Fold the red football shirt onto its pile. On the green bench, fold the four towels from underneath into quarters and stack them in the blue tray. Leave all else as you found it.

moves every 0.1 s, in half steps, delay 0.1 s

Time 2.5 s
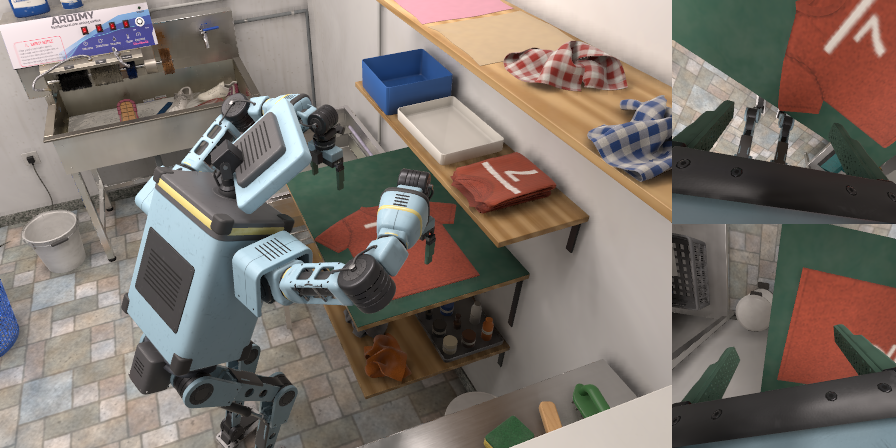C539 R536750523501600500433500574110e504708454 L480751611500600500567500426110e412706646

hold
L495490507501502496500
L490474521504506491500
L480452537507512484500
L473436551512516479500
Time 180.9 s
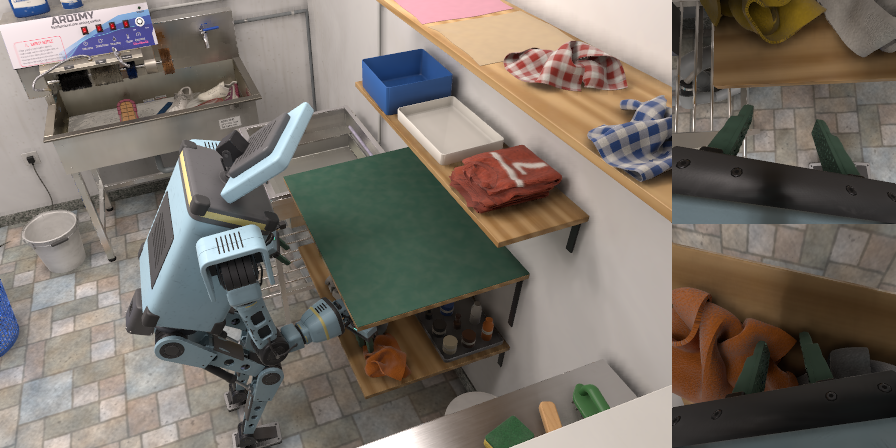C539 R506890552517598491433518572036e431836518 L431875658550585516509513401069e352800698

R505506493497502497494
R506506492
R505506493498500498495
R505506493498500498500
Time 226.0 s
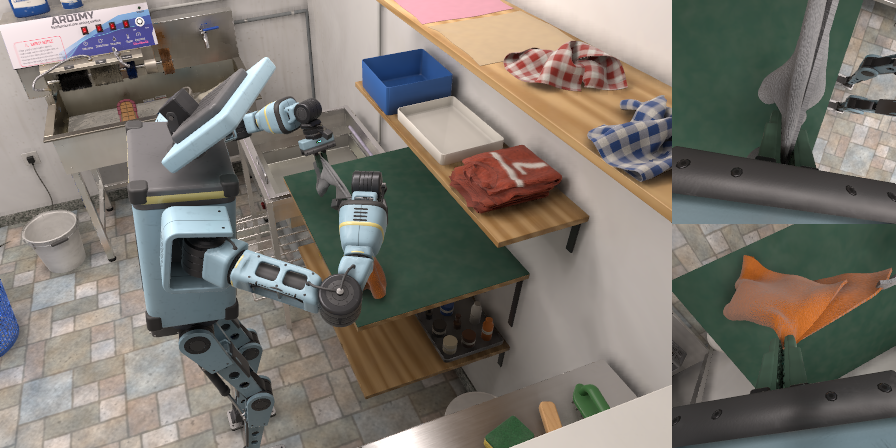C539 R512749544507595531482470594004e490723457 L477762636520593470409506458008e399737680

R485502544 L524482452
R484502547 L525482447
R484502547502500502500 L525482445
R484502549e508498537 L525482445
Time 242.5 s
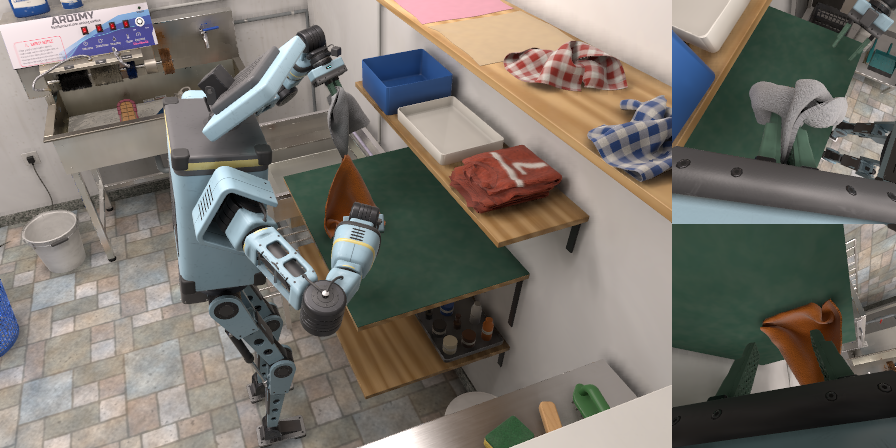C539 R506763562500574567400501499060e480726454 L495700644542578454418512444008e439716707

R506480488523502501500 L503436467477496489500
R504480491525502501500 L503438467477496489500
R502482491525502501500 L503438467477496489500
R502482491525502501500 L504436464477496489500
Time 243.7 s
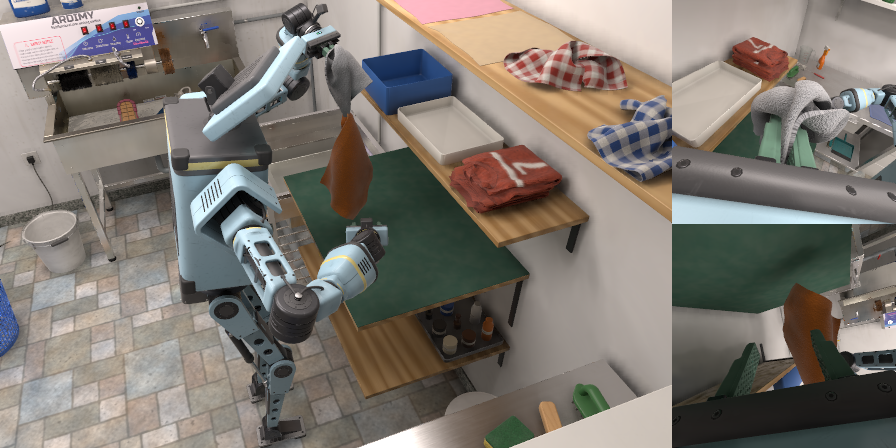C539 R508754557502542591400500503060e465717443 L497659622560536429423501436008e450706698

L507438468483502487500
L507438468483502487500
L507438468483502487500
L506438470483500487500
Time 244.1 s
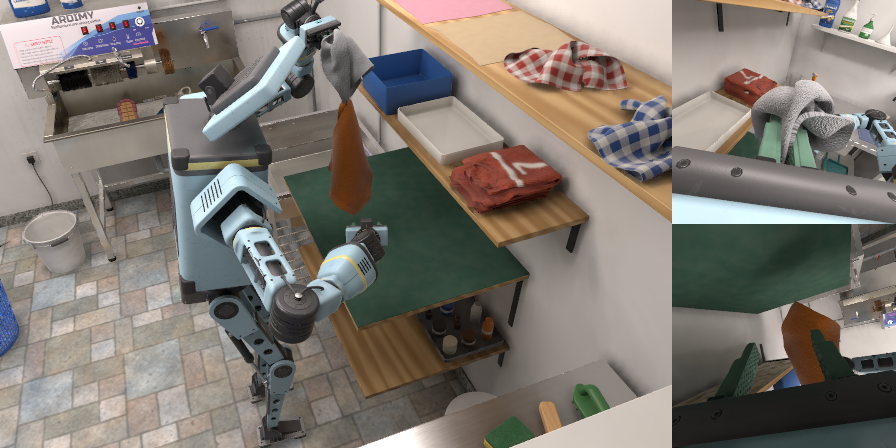C539 R508754557502542591400500502060e466717443 L499645615562521424422501437008e455702692

L505450476486500491500
L504464483490500492500
L502482489
hold
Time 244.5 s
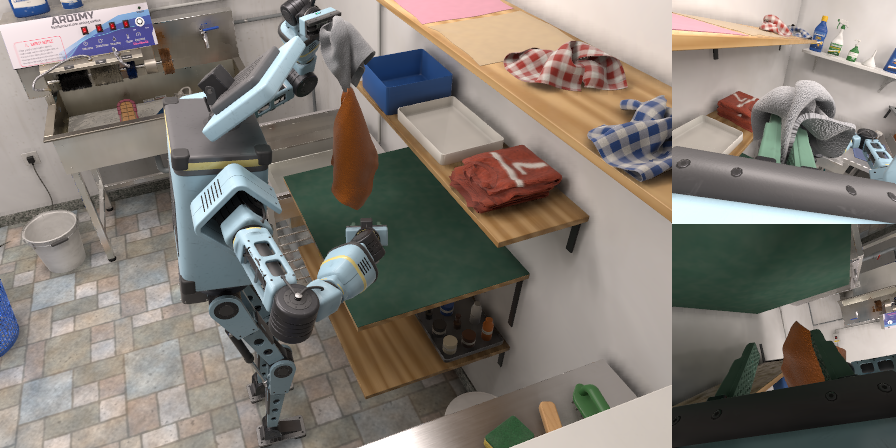C539 R508754557502542591400500502060e466717444 L499635610563510423422501437008e458698687

L500500502498500500500
L500500502
L500500500498500502500
hold
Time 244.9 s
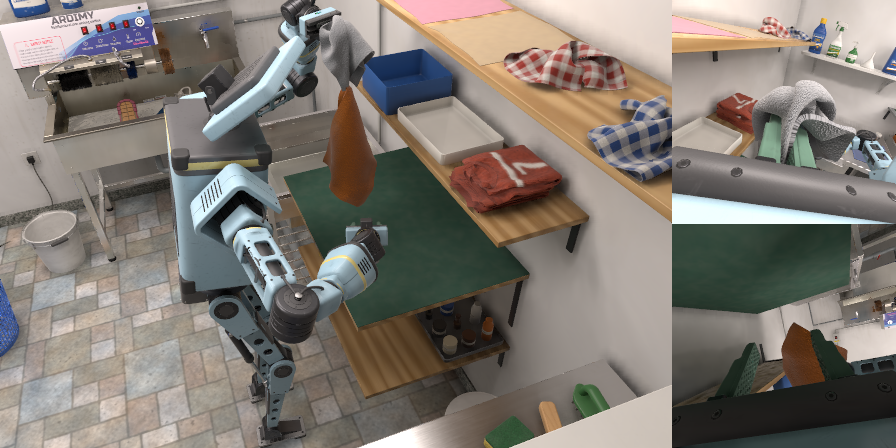C539 R508754557502542591400500502060e466717444 L500635610562510422422501437008e459698687

hold
hold
hold
hold
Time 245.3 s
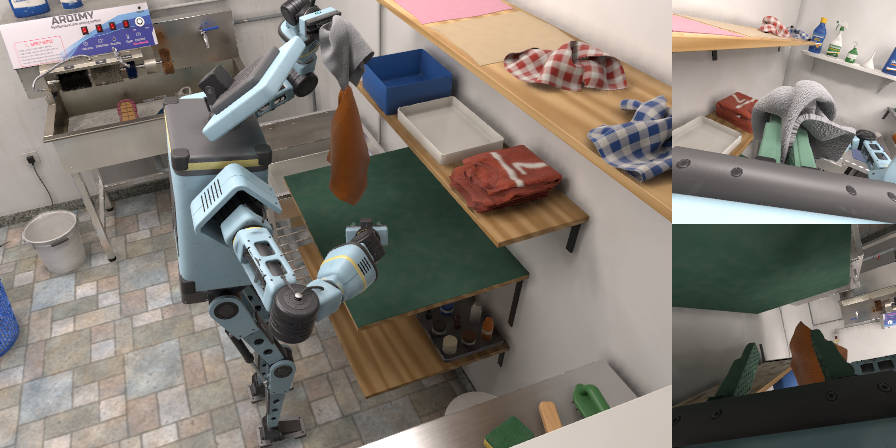C539 R508754557502542591400500502060e466717444 L499635609562510422422500437008e459698687

hold
hold
hold
hold
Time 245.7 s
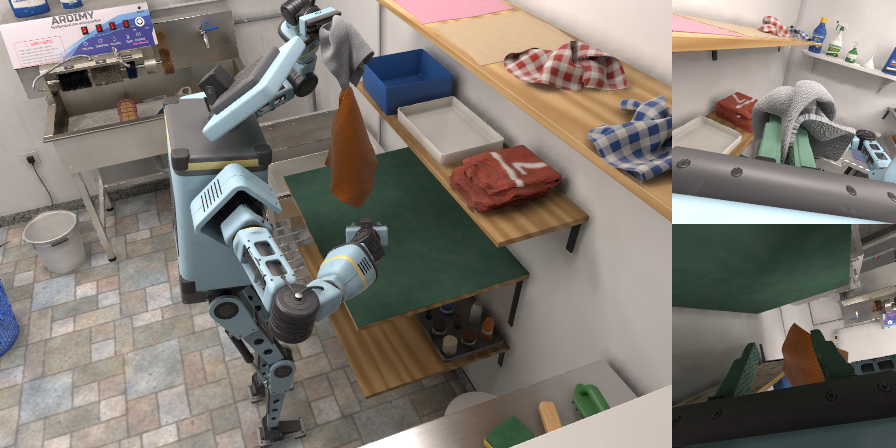C539 R508754557502542591400500502060e466717444 L499635609562510422422500437008e459698687

hold
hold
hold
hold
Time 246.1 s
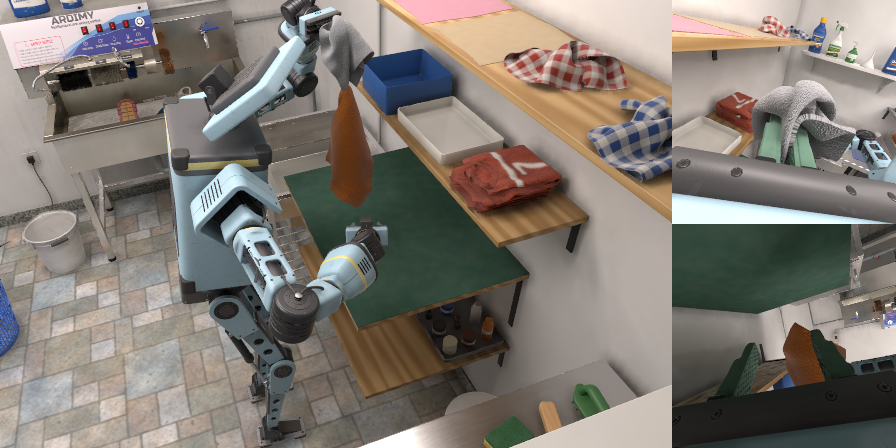C539 R508754557502542591400500502060e466717444 L499635609562510422422500437008e459698687

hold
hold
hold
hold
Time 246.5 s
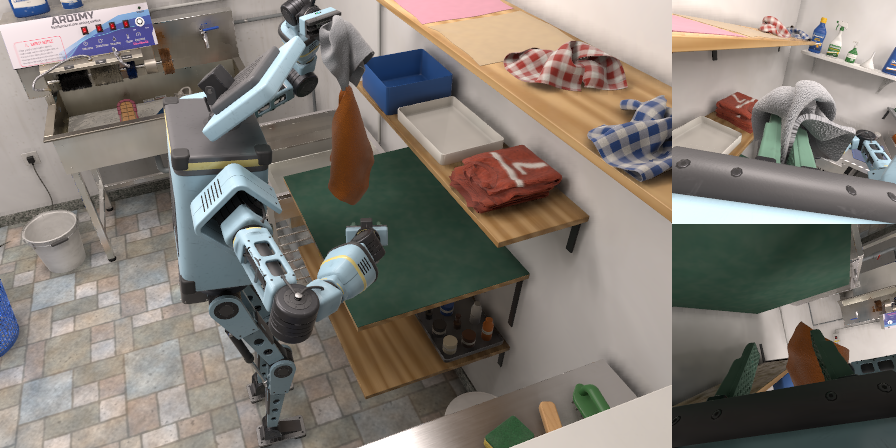C539 R508754557502542591400500502060e466717444 L499635609562510422422500437008e459698687

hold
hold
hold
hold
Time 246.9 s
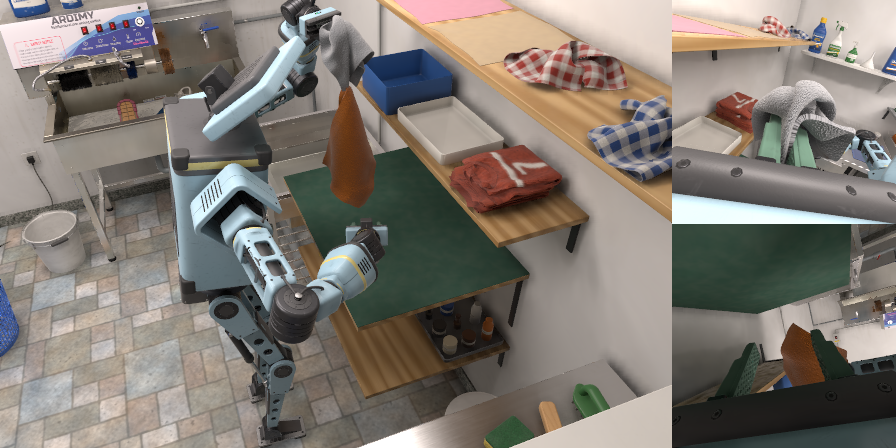C539 R508754557502542591400500502060e466717444 L499635609562510422422500437008e459698687

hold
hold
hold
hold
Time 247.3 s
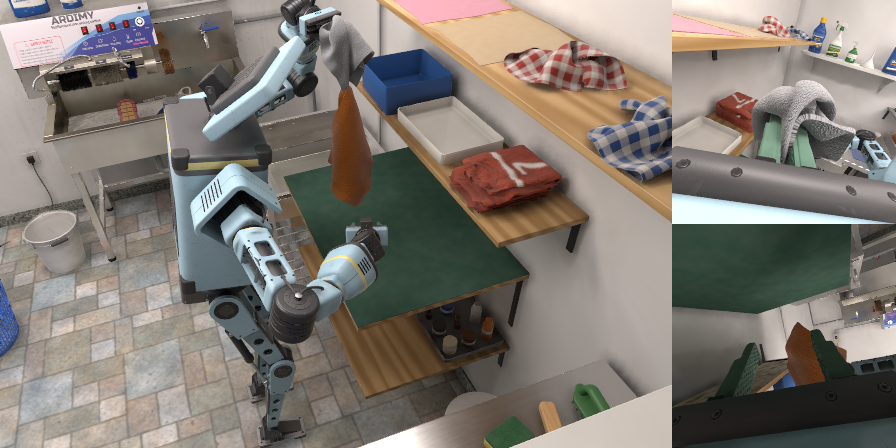C539 R508754557502542591400500502060e466717444 L499635609562510422422500437008e459698687

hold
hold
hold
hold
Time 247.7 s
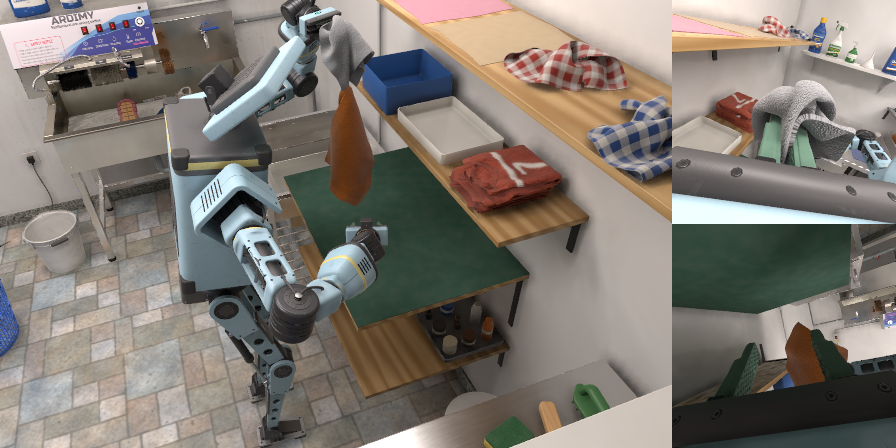C539 R508754557502542591400500502060e466717444 L499635609562510422422500437008e459698687

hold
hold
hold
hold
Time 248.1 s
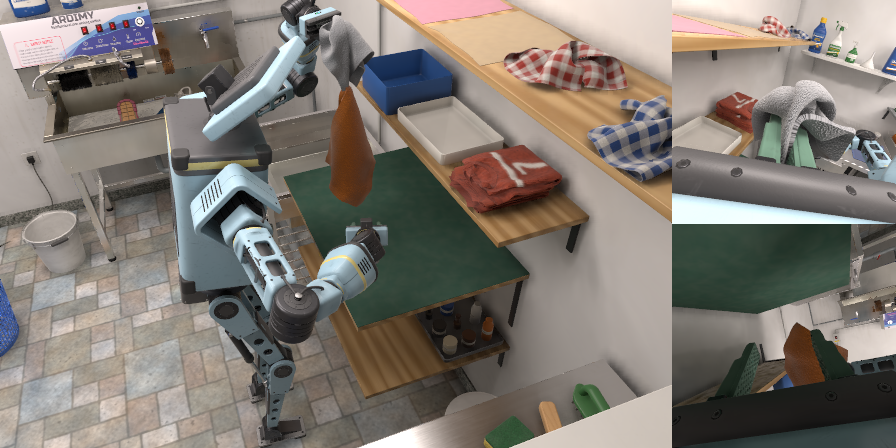C539 R508754557502542591400500502060e466717444 L499635609562510422422500437008e459698687

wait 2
L502498502
R504500501 L505498503 B498500500
R509500502 L507500503 B496500500
R511500502 L509500502 B494500500
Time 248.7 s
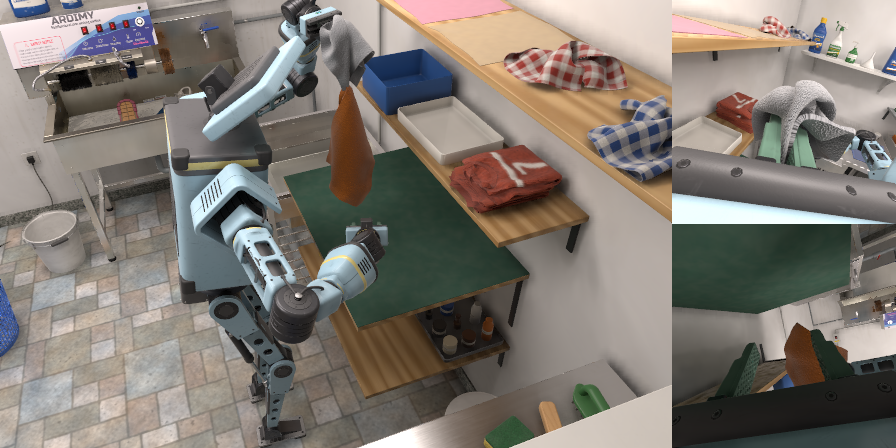C539 R508754557502542591400500502060e465718444 L500635610562510422422500437008e458698687

R513500503 L513498503 B492500500
R518500506 L518500506 B490500500
R520498508 L522500507 B489500500
R524498507 L522498507 B488500500
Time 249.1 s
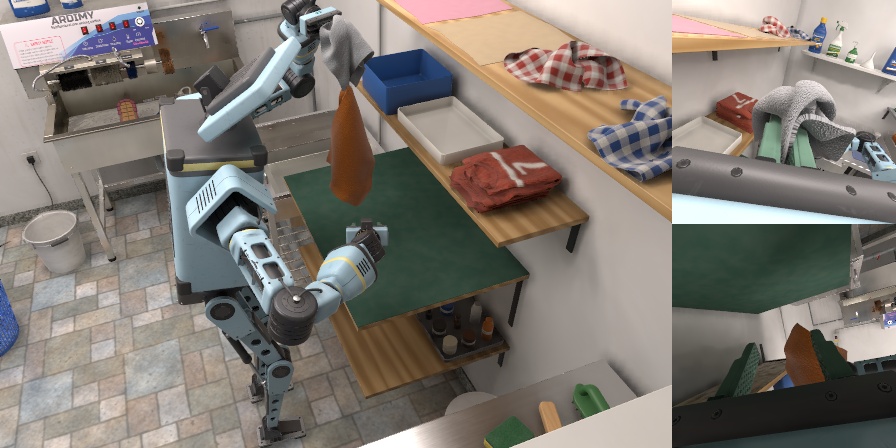C539 R508754557502542591400500502060e464720444 L500635610562510422422500437008e456698685

R526500508 L524498507 B487500500
R526500508 L526500508 B485500500
R529500510 L531500509 B484500500
R531500509e520510514 L529498510 B484500500
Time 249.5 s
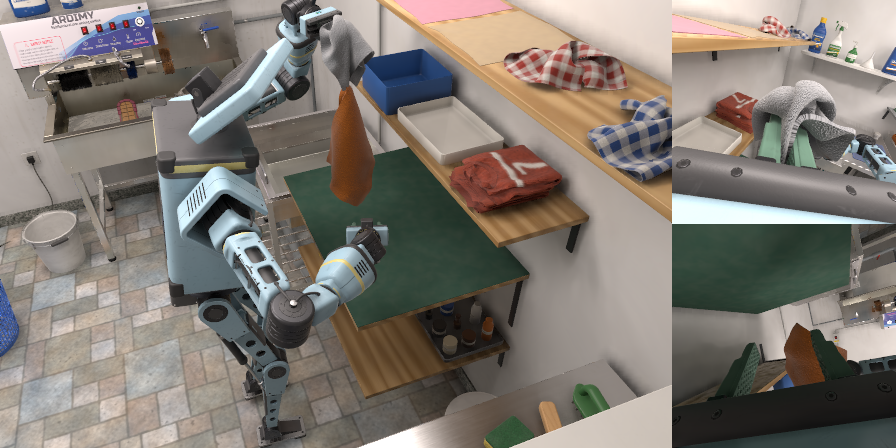C539 R508754557502542591400500502060e462724445 L500635610562510422422500438008e451699683

R529500510 L529498510498498500500 B484500500
R531500509 L531500511 B484500500
R529502510 L531500509 B485500500
R529498510 L528498508 B485500500
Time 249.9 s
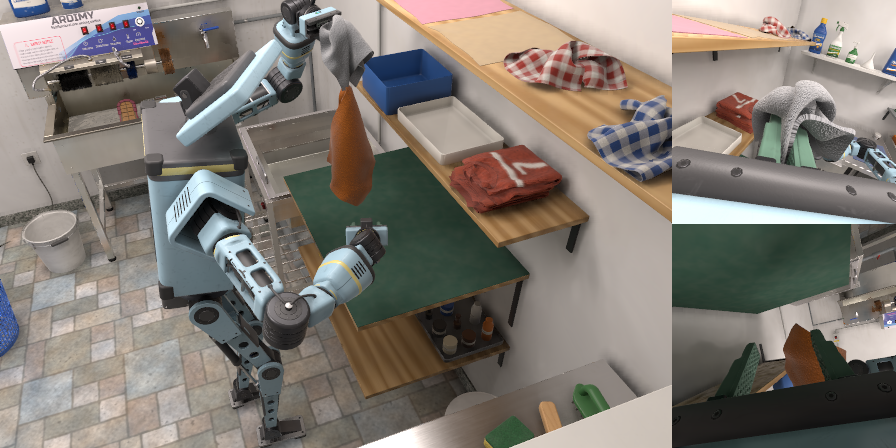C539 R508754557502542591400500502060e460726446 L500635610562510423422500437008e445699679

R528500508 L528498508 B486500500
R525500509 L526500508 B487500500
R522500507 L523500509 B488500500
R522500507 L520500508 B489500500
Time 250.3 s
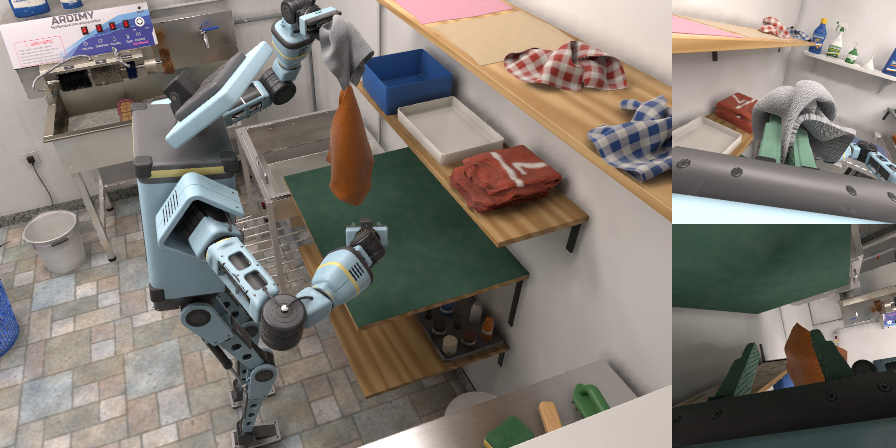C539 R508754557502542591400500502060e458729448 L500635609562510423422500437008e440699676

R518500506 L518500506 B491500500
R513500505 L513498503 B493500500
R511500502 L511500504 B494500500
R507500503 L509500502
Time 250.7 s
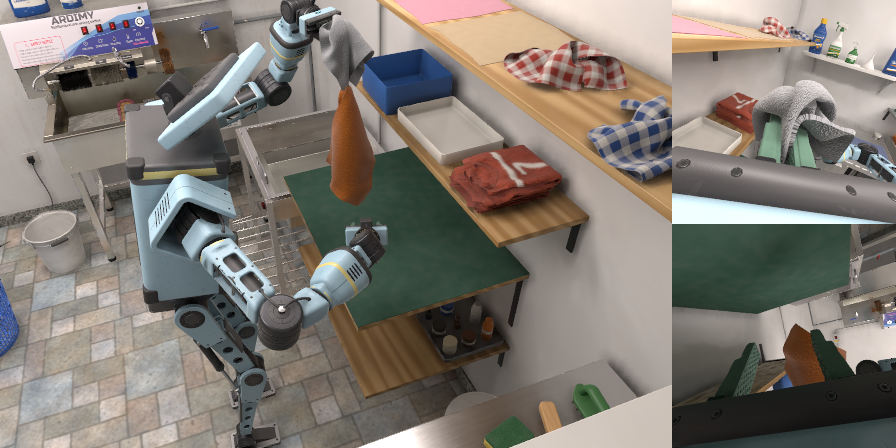C539 R507754557502542591400500502060e456731449 L499635610563510423422500437008e437698673

R502500502 B498500500
hold
hold
hold
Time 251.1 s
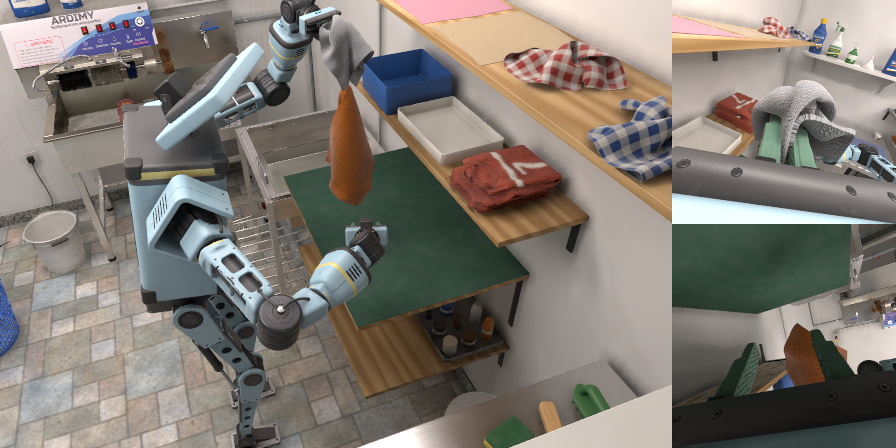C539 R507754557502542591400500503060e456731449 L499635609563510423422500437008e436698673

hold
hold
hold
hold
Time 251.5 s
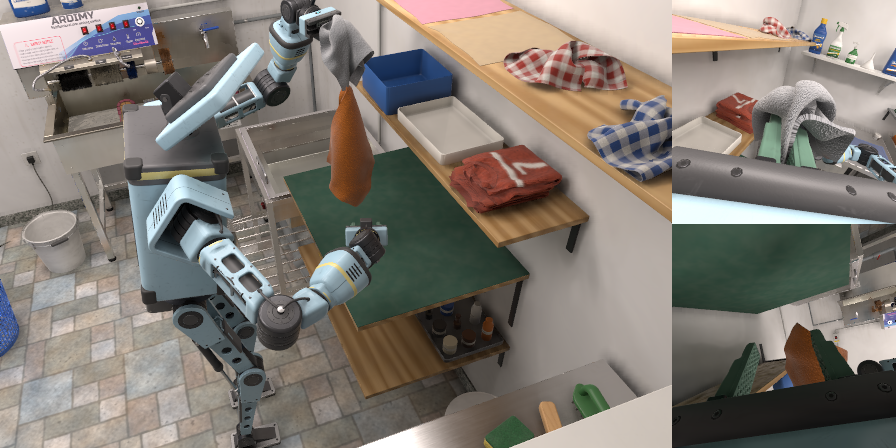C539 R507754557502542591400500503060e456731449 L499635609563510423422500437008e436698673

hold
hold
hold
hold
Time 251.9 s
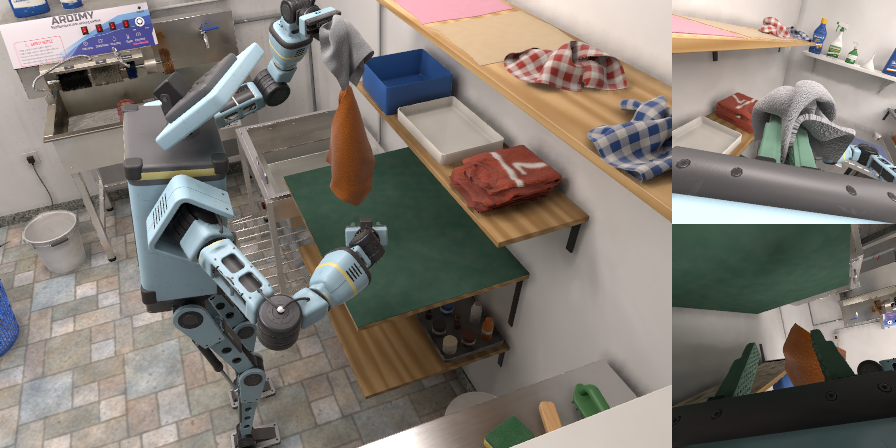C539 R507754557502542591400500503060e456731449 L499635609563510423422500437008e436698673

hold
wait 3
R497498505500502500500 L500502502498494502500
R492498510498504500500 L503506505500488502500
R485496516498508500500 L505508511500480502500
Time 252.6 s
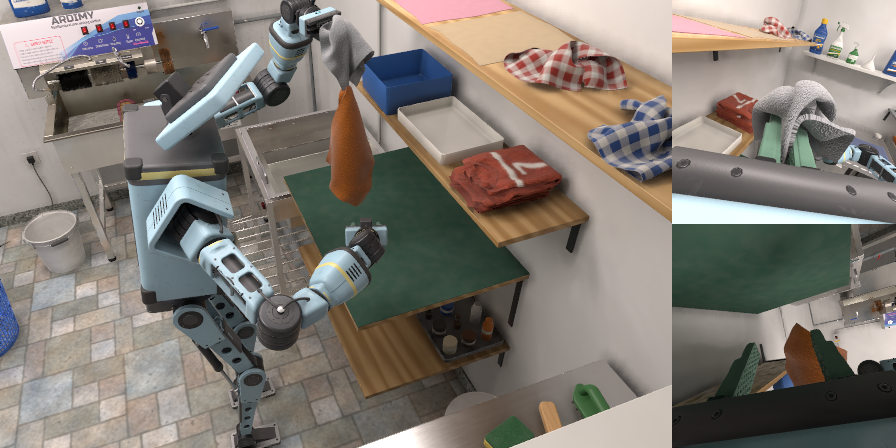C539 R507754557503542591400500503060e456731449 L500635610564510424423500436008e436698673

R482494520498510500500 L505510513501474504500
R481494523498512500500 L504510516501472504500
R482494522496512501500 L505512515501472504500
R482496520496512501500 L506514517501470506500
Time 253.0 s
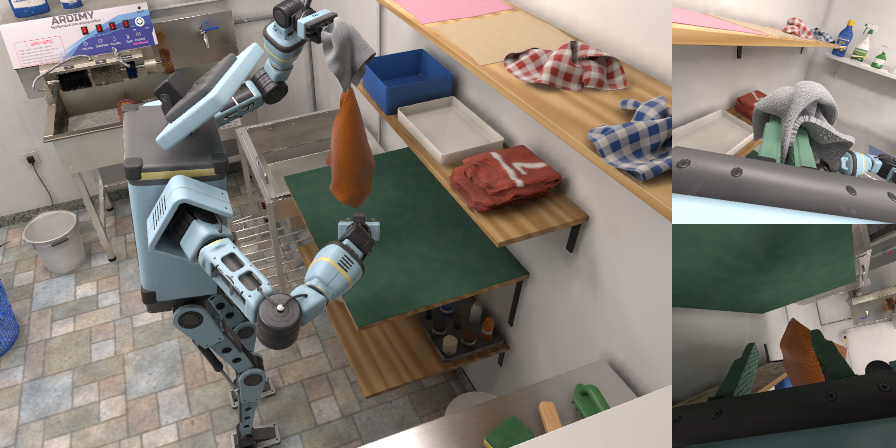C539 R504753561509543590401500510060e456729449 L500638612575513435435499424008e434698676

R482494520498512500500 L506512517503470505500
R482496520496512501500 L504510516503470503500
R482496520496510501500 L504512516503472503500
R481494523498510500500 L506514517503472503500
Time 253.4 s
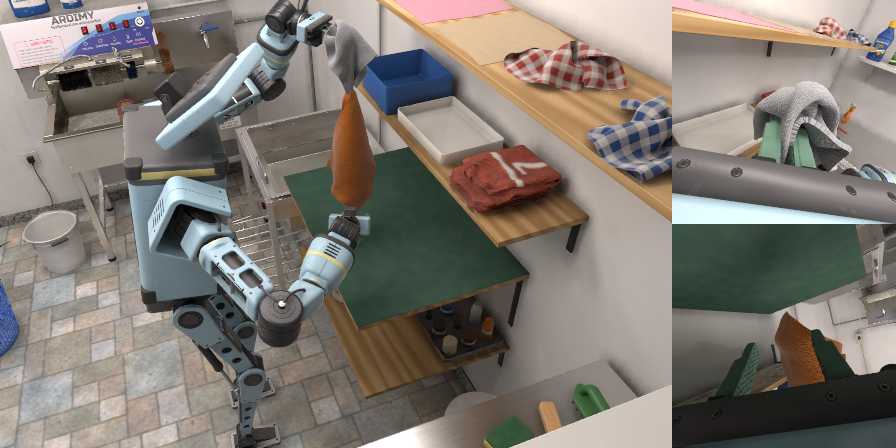C539 R500752566516546587402499519060e457727449 L502640616587516453452499412008e432695678

R481494523498512500500 L504512518501472504500
R482494522496512501500 L502510516501470504500
R482494520496512501500 L502512516503470503500
R482494520498512500500 L500514516503472503500
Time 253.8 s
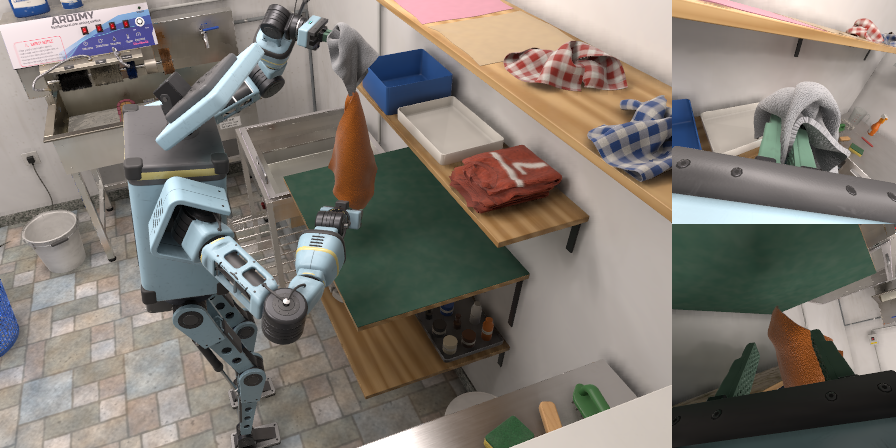C539 R495751571523548585404499526060e459728451 L502643619594520472471499404008e431693678

R480496521498512500500 L498514519500472502500
R482494522498512500500 L496514519498470502500
R481494523498510500500 L496514519498470502500
R480494521496510501500 L496514517500472502500
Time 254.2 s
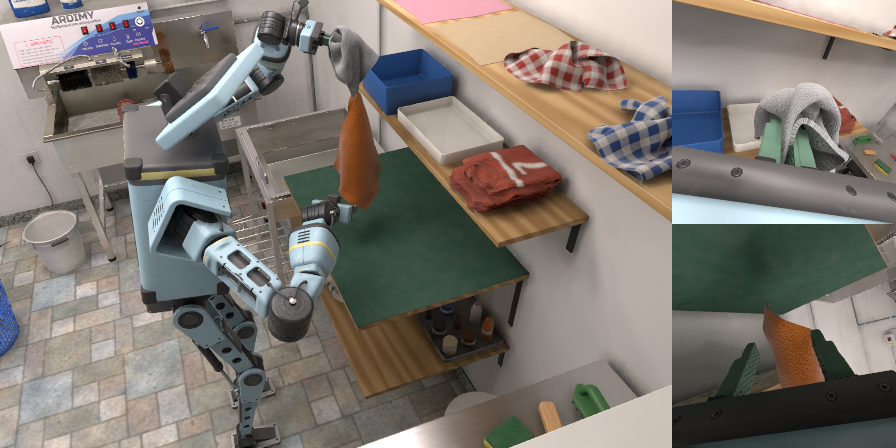C539 R491749576530549582406500535060e462732456 L502646623597522492491500400008e431690678

R480494521496512501500 L496514517500472502500
R480494521498512500500 L494516520499470504500
R480494521498510500500 L494516520499470504500
R482494520498510500500e521510538 L494514518500472502500
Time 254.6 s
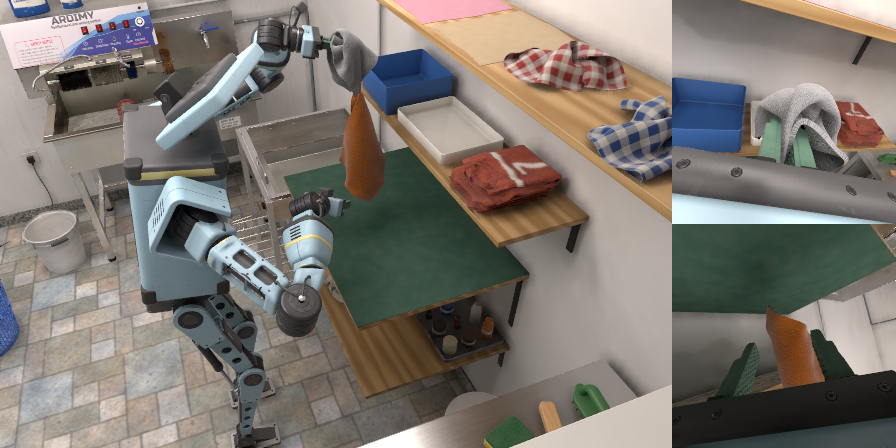C539 R487748580536551578409500542060e466736462 L501649627596524512512499401008e432688676

R482494520498510500500 L493514516500472502500
R484494518498510500500 L493512514498476502500
R489496513498506500500 L494508512498482502500
R493498506
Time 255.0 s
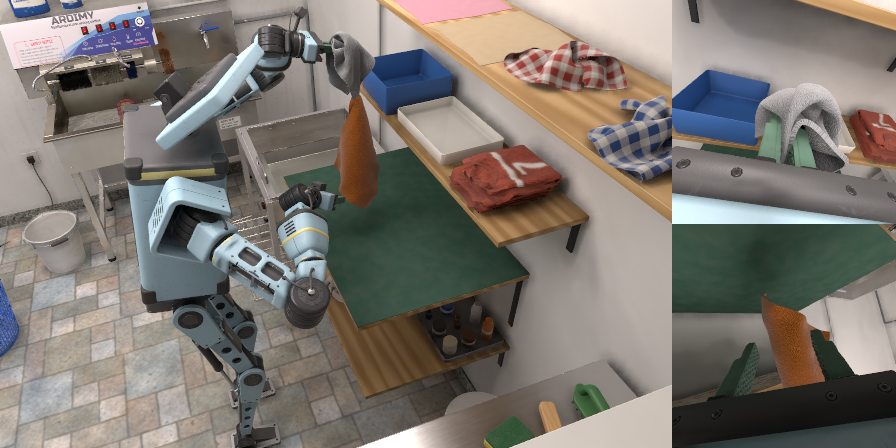C539 R483747584542552574413500549060e470739470 L499652631592525530531500405008e433686673

hold
hold
R500502500500502500500
hold
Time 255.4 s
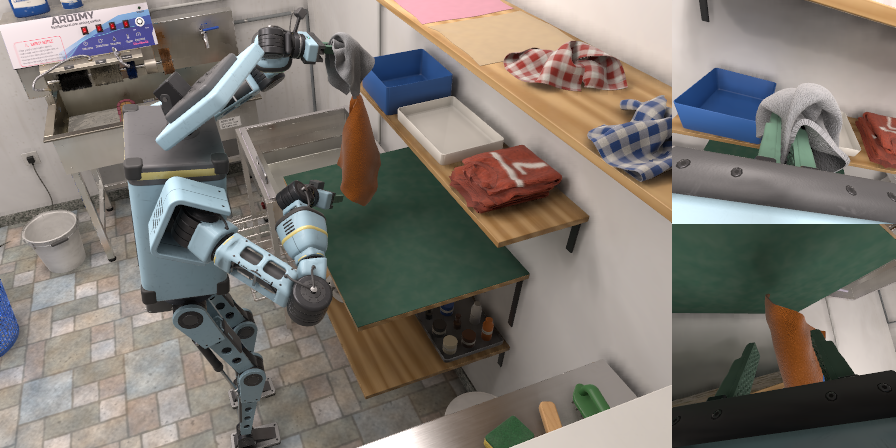C539 R482746585542553574413500550060e471739472 L499653631591526533534500406008e433685673

hold
R500500500
hold
hold
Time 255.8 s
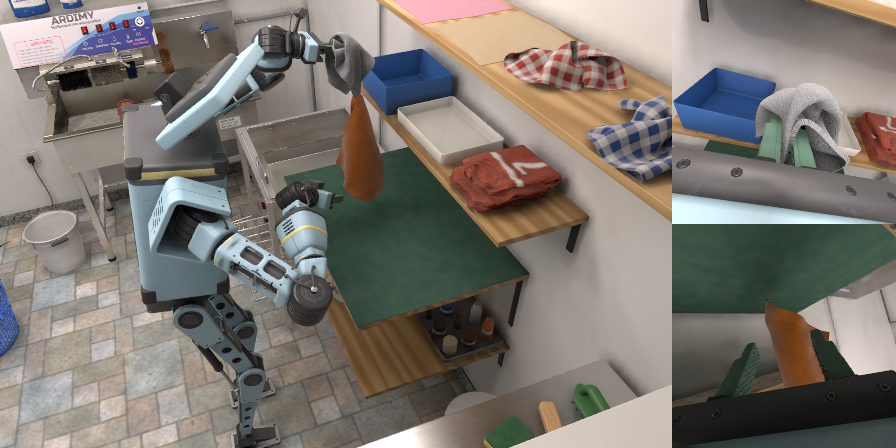C539 R482747585543553573414500551060e471739472 L499653631591526533534500406008e433685673

hold
hold
hold
hold
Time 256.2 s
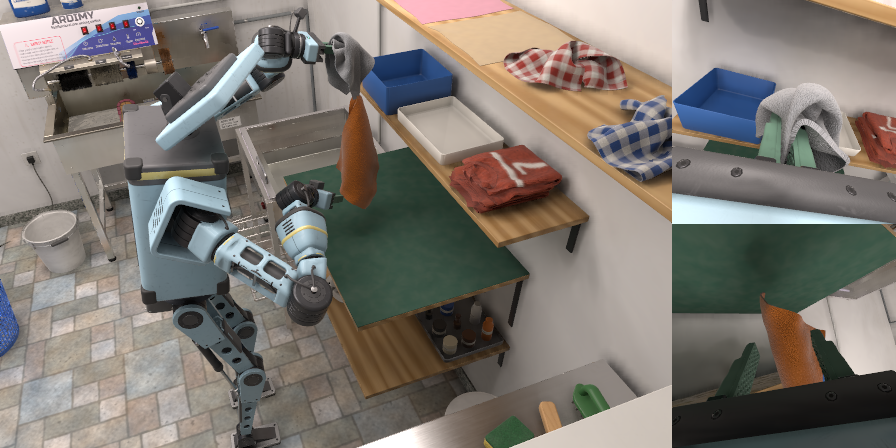C539 R482747585543553573414500551060e471739472 L499653631591526533534500406008e433685673

hold
hold
hold
hold
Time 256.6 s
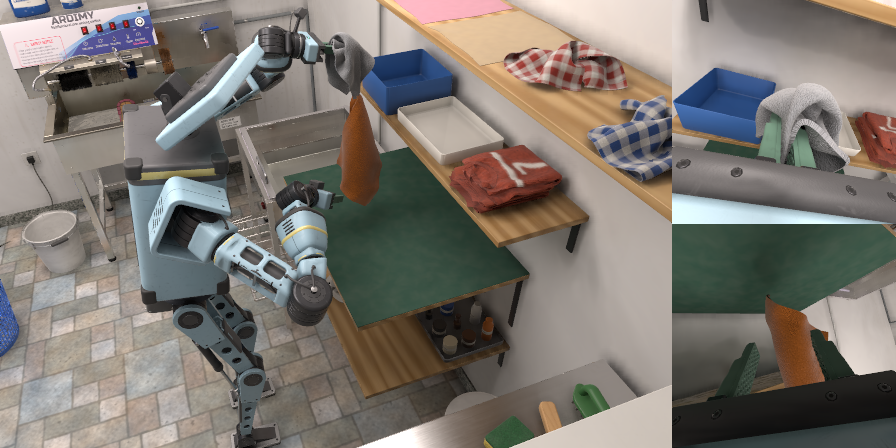C539 R482747585543553573414500551060e471739472 L499653631591526533534500406008e433685673

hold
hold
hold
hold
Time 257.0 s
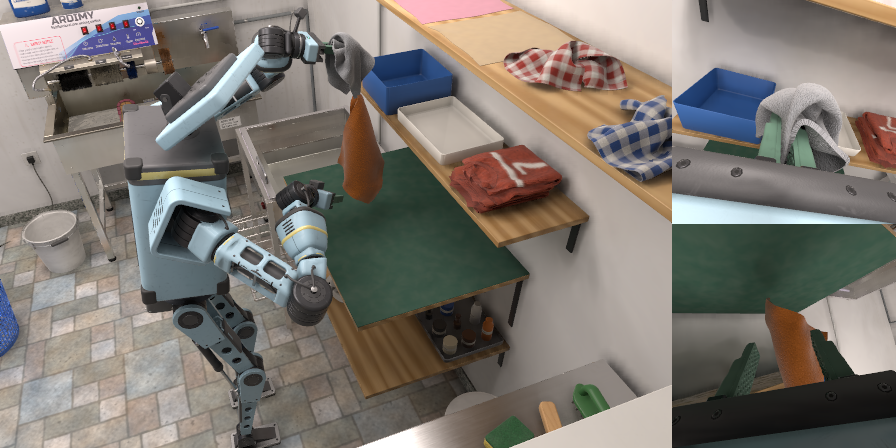C539 R482747585543553573414500551060e471739472 L499653631591526533534500406008e433685673

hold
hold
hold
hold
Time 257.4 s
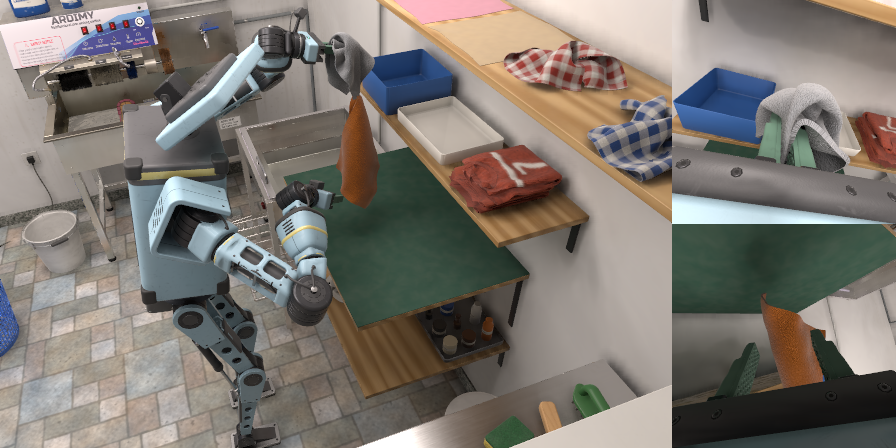C539 R482747585543553573414500551060e471739472 L499653631591526533534500406008e433685673

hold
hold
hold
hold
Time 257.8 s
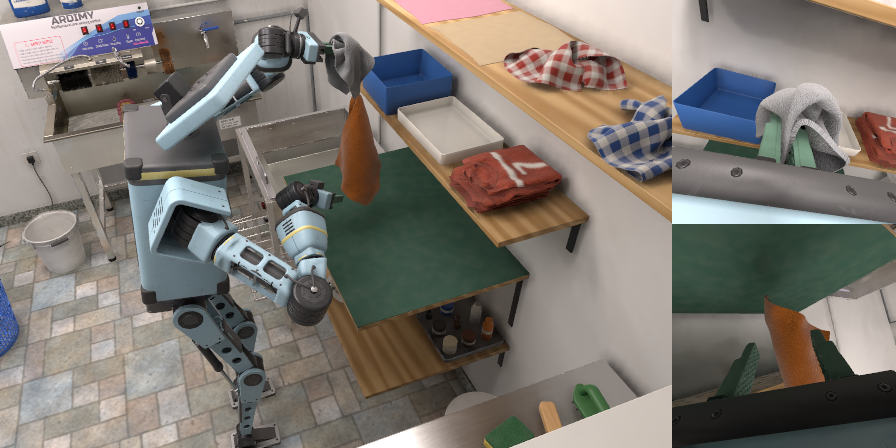C539 R482747585543553573414500551060e471739472 L499653631591526533534500406008e433685673

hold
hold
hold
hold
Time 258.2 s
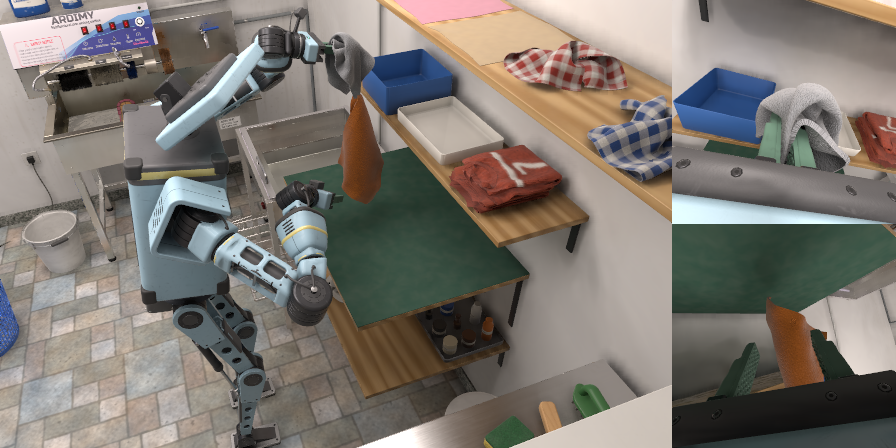C539 R482747585543553573414500551060e471739472 L499653631591526533534500406008e433685673

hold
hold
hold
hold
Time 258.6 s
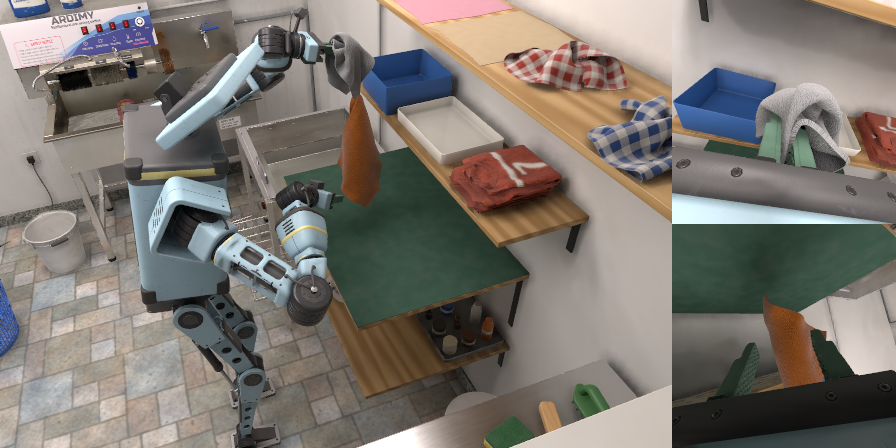C539 R482747585543553573414500551060e471739472 L499653631591526533534500406008e433685673

R504498489497498503500 L496502511500502500500e490502519
R509496475493496504500 L492506526500506500500
R514494462491494504500 L487508542500512500500
R516492453487494505500 L483510551500516498500
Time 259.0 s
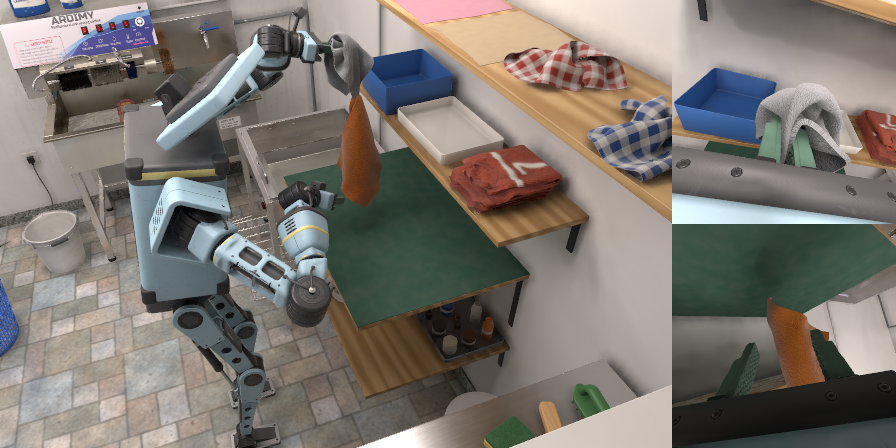C539 R484746582541556572413500549060e471737470 L498654635592526529530500405008e431686676

R517492447485494505500 L482512555500518498500
R516492445487492505500 L482512555500520500500
R518490445487492507500 L482512555502520500500
R518492445485494507500 L482512555502520500500
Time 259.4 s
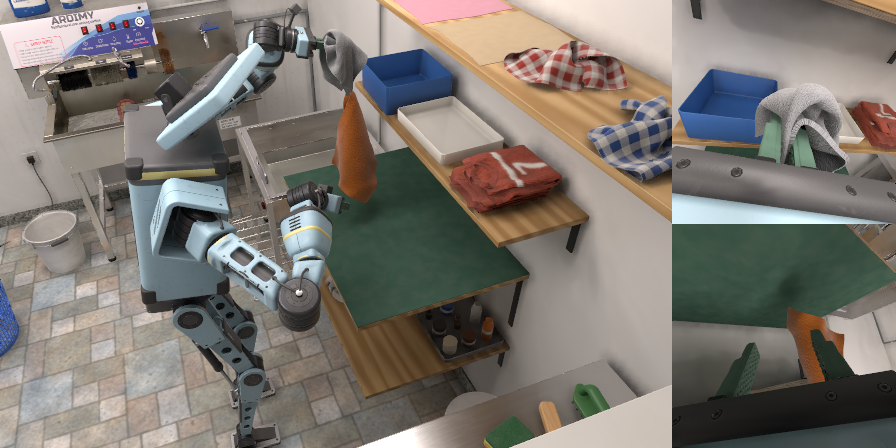C539 R487744570534564568410501544060e467729460 L494656647595526516517500401008e423695689

R519492447485494505500 L484512555500520500500e444534550
R517492447485492505500 L482512555500520500500
R517490447487492507500 L482510555500522500500
R518492445487494507500 L481512553500522500500
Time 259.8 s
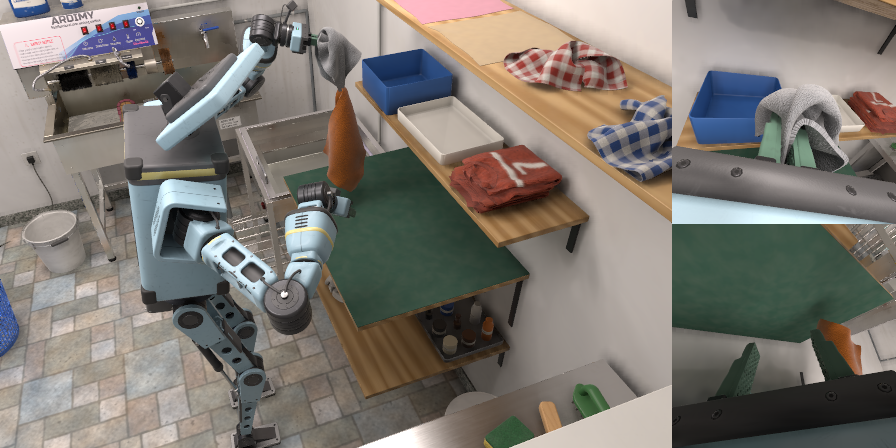C539 R491742559528573562408502539060e462722452 L490659659597526502502500400008e412702699

R518492445485494505500 L483514551500522500500
R517492447485492505500 L486520546500520502500
R519492447485492507500 L489526541501524504500
R518494445487494507500e484480485 L489532535501526506500
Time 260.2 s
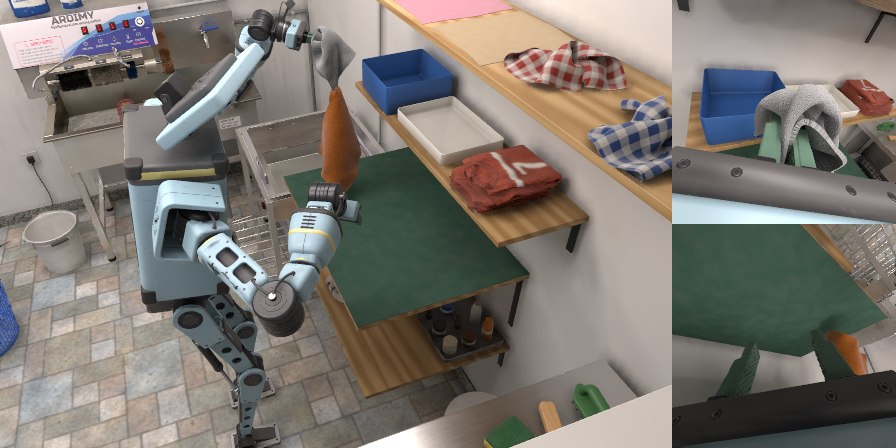C539 R495741547521580556406501534060e457718447 L487663670596526487487500401008e400709706

R518496445489492505500 L490536529501528506500
R518500445488492503497 L491538525501528506500
R519506447490490502500 L494540520502528508500
R519510449492490500497 L495540515502528508500
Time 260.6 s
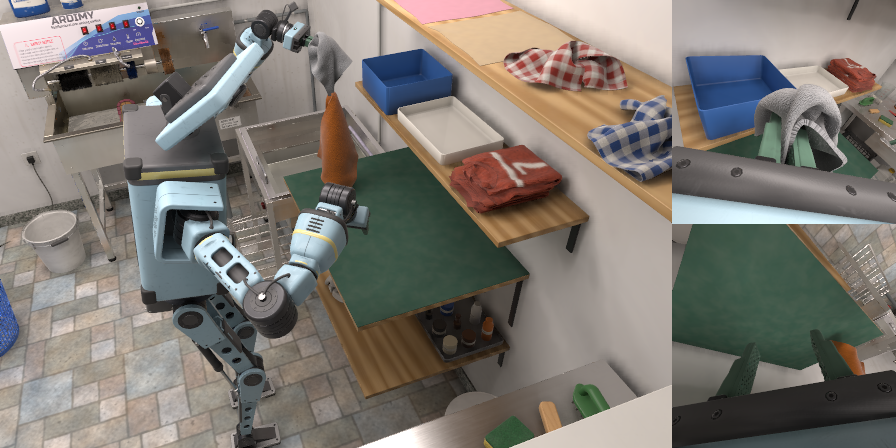C539 R499740535516585550404501528057e454714444 L485671676590531469468500405008e393715709

R521512448494490499500 L497542503504524507500
R521512448494490499500 L500544492504520507500
R521514446494490499500 L505546478504516507500
R521514448494488499497 L509548465506514507500
